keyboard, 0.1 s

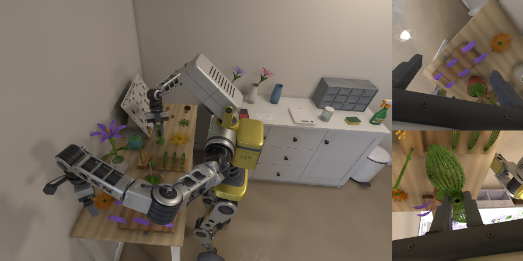R -162 780 842, 10 91 -40, 97 -1 23, 20. L -331 681 402, 0 100 0, -45 0 89, 110. Base. Camera 1031, 3 66 75, 100 -4 0

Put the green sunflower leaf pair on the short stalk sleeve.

R> r3 s22 x1
